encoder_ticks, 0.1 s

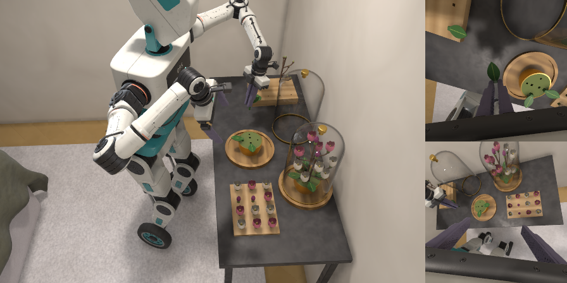R joints 124 63 -85 114 -58 90 -129, 385 -191 446, 21 37 -90, 18 -92 -34, 128. L joints 96 61 -107 116 101 -75 104, 367 232 155, -14 -18 -97, 80 -60 0, 9. Torso joints 389. Base. Camera 677 -1008 1336, -24 61 -75, 93 36 -1
3464,2765,1085,3349,1389,3068,580,128,3146,2748,834,3366,3195,1190,3236,9,389,0,0,2048

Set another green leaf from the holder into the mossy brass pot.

3460,2769,1083,3356,1386,3062,580,128,3134,2723,832,3435,3142,1264,3536,9,393,0,0,2048
